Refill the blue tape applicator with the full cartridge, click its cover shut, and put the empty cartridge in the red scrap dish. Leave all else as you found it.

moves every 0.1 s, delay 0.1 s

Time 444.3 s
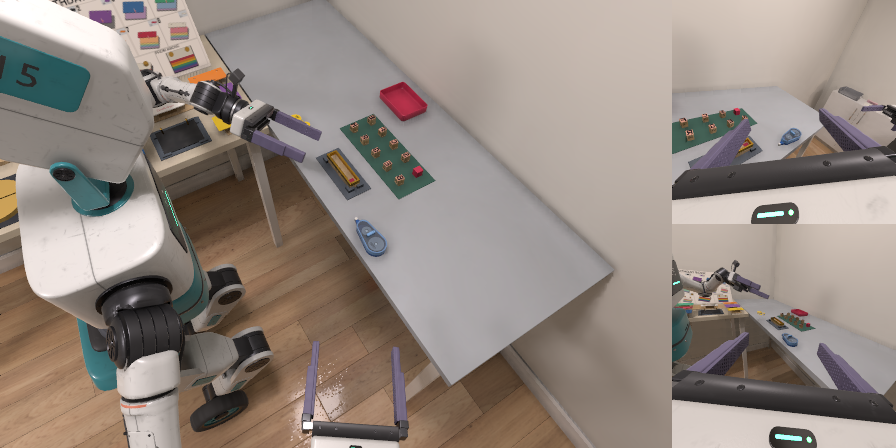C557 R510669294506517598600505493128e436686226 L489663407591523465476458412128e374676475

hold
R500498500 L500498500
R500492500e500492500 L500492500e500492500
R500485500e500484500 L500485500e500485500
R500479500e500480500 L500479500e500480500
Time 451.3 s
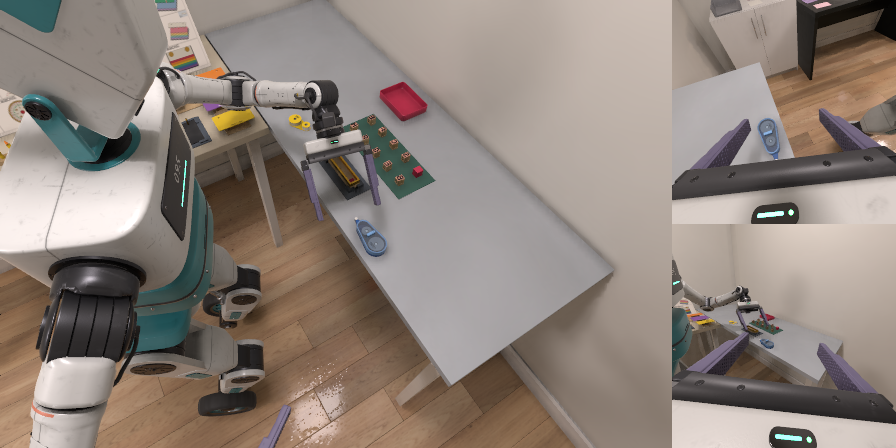C557 R501639260539517590591505459128e408656221 L511687378525570433406501467128e436669461

L505530532515490508500e501503497
L503524528512490507500e501503497
L502519523510492505500e500503497
L501514517508494503500e500502498
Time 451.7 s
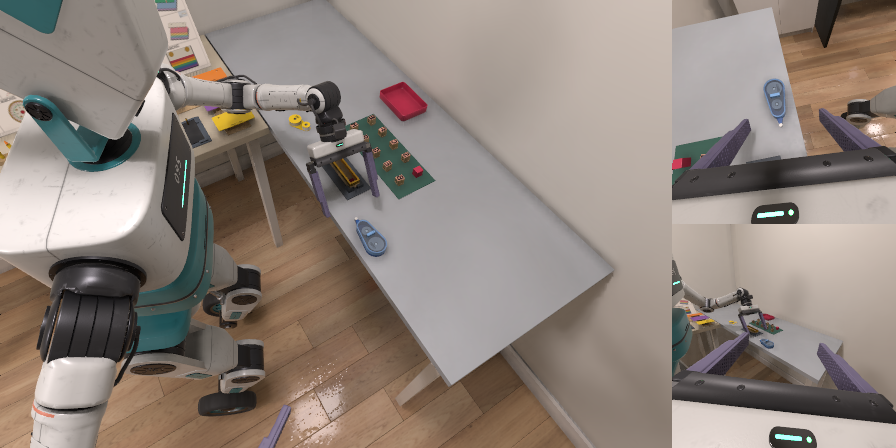C557 R501639260539517590591505459128e408656221 L513699391526584452412500453128e436671459

L501508511505496502500e501501499
L500504505
L500501502
hold
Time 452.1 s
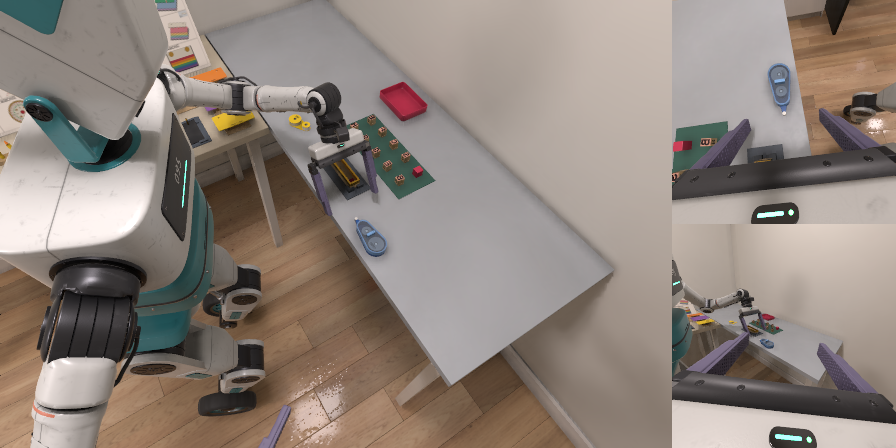C557 R501639260539517590591505459128e408656221 L513700393526585455413500450128e436671459

hold
hold
Re502503502
Re507511505
Re511517508
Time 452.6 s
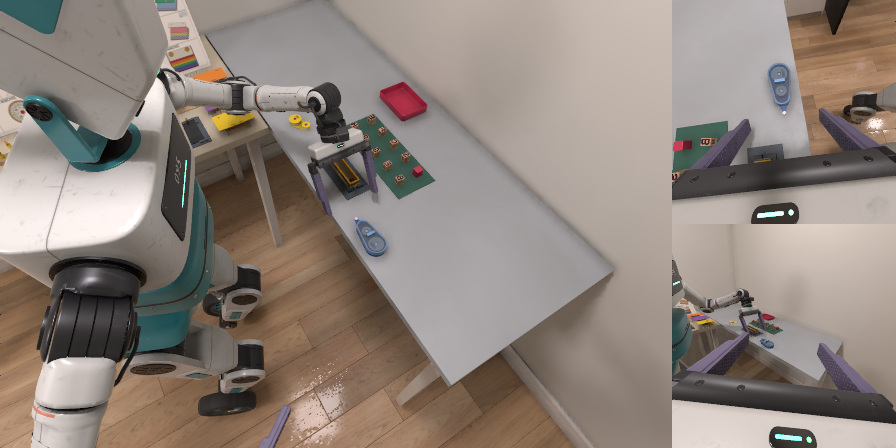C557 R500639260539517590591505459128e409658222 L513700393526585455413500450128e436671459

Re513519510
Re515518510
Re516518511
Re513514509
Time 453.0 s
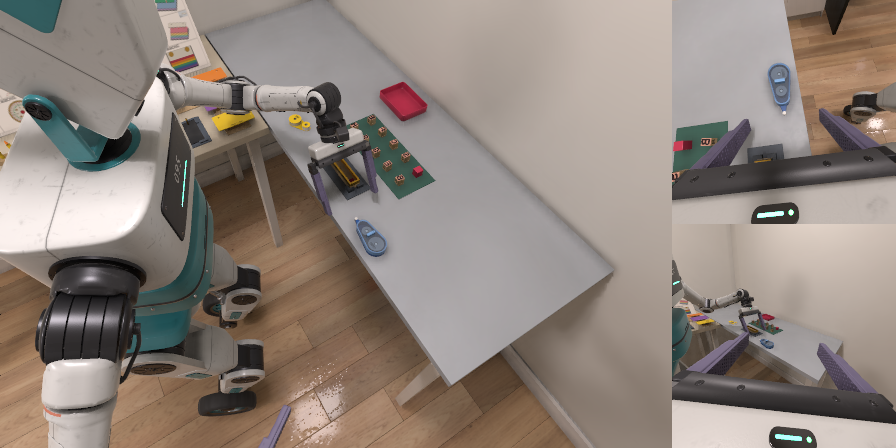C557 R500639260539517590591505459128e416667226 L513700393526585455413500450128e436671459

hold
hold
hold
R507505503499501501496 L500500500500500500460
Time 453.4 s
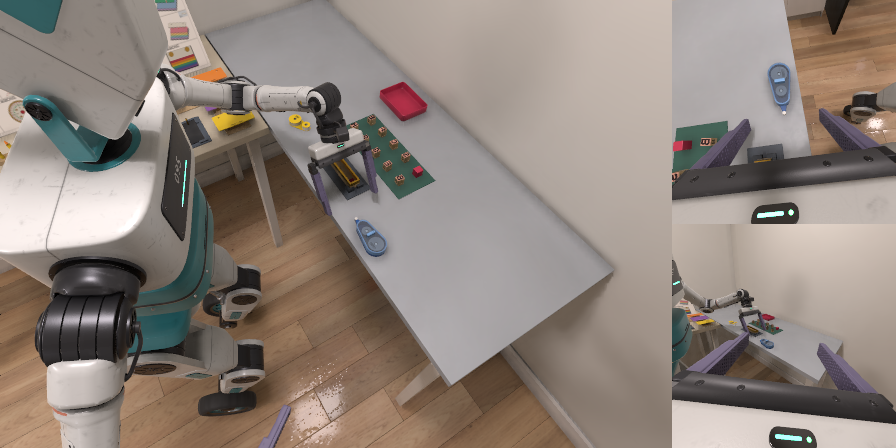C557 R500639260539517590591505459128e417668227 L513700393526585455413500451128e436671459

R515511506497502502485 L500500500500500500460
R527518511495504504500 L500500500500500500460
R537525515493506505489
R541529519492506506500 L500500500500500500460
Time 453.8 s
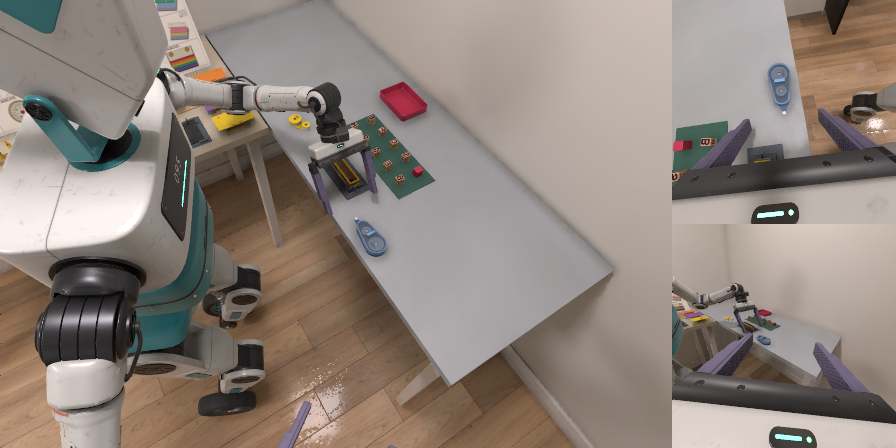C557 R509645263542524587589507455104e420666226 L513700393526585455413500450103e436671459

R542529522493506506490 L500500500500500500460
R542528526493506505500 L500500500500500500470
R540527529493507505492
R538526532494507504500
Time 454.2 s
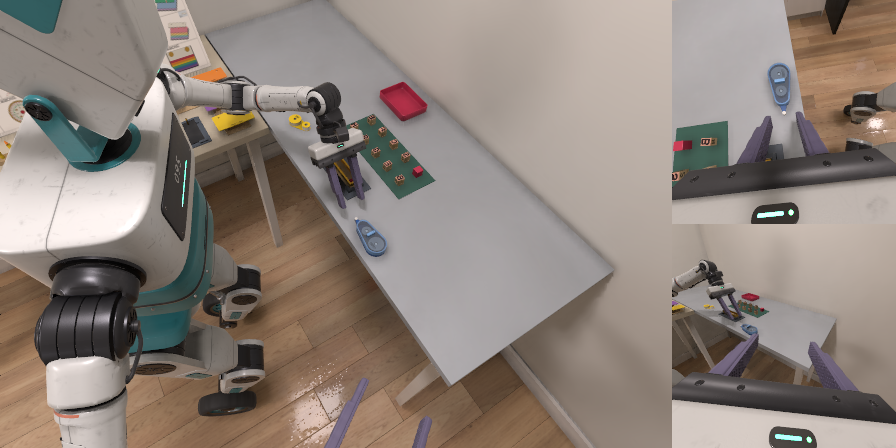C557 R530659275546539580584510446085e428661223 L513700393526586455413500450043e436671459

R535524535494506504492
R532523538494505504500
R529522541494506504492e532498508
R526521544495506504500
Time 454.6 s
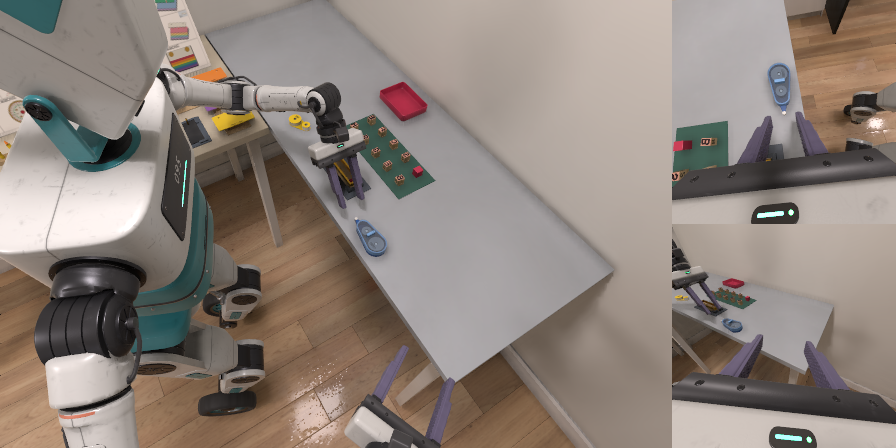C557 R542669289549548573580510440070e441657223 L513700393526586455413500450043e436671459

R522520546495505504493
R518519548495505504500
R514517550495505503492
R509516552495505503500
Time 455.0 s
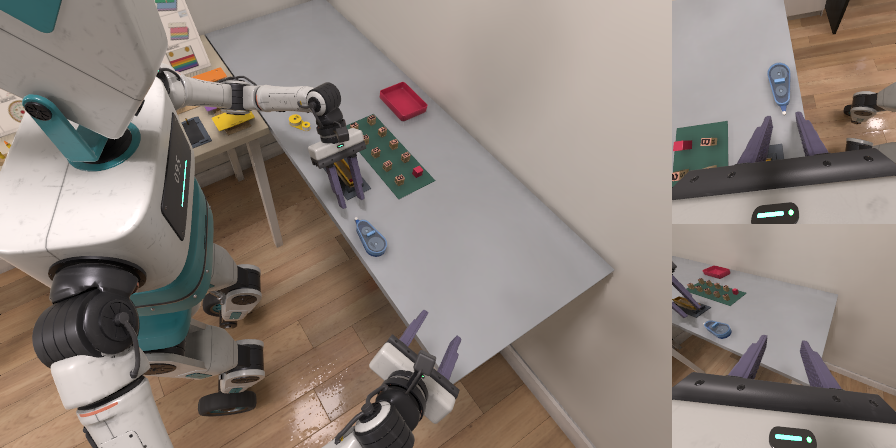C557 R552679312551557564574509433054e456662233 L513700393526586455413500450043e436671459

R505516553495505504492
R500515553495505504500e527517539
R495514552495505504500
R489513551494505505500
